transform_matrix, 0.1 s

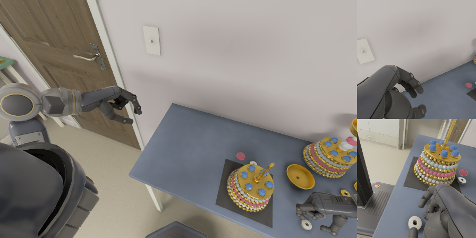R 318 -338 30, -42 8 -90, 18 98 0, 25, tips 16 19 106, 17 75 107, 6 44 74, -10 40 67, -22 39 60. L 342 262 283, 17 -54 -82, -94 17 -30, 19, tips 15 -30 124, 24 -64 125, 6 -64 125, -10 -40 66, -21 -40 59. Base. Camera 104 27 627, 60 23 -76, 36 -93 0
right matrix: -0.890 0.177 -0.421 0.318 0.160 0.984 0.075 -0.338 0.427 -0.001 -0.904 0.030; gripper: 0.025; thumb: 0.016 0.019 0.106; index: 0.017 0.075 0.107; middle: 0.006 0.044 0.074; ring: -0.010 0.040 0.067; little: -0.022 0.039 0.060
left matrix: -0.302 -0.938 0.171 0.342 -0.824 0.167 -0.541 0.262 0.479 -0.304 -0.823 0.283; gripper: 0.019; thumb: 0.015 -0.030 0.124; index: 0.024 -0.064 0.125; middle: 0.006 -0.064 0.125; ring: -0.010 -0.040 0.066; little: -0.021 -0.040 0.059
base: 0.000 0.000 0.000

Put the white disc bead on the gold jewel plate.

right matrix: -0.890 0.178 -0.420 0.318 0.162 0.984 0.075 -0.339 0.427 -0.001 -0.904 0.026; middle: 0.006 0.044 0.075; little: -0.021 0.039 0.060
left matrix: -0.302 -0.938 0.171 0.342 -0.824 0.166 -0.542 0.262 0.480 -0.305 -0.822 0.283; little: -0.021 -0.040 0.058
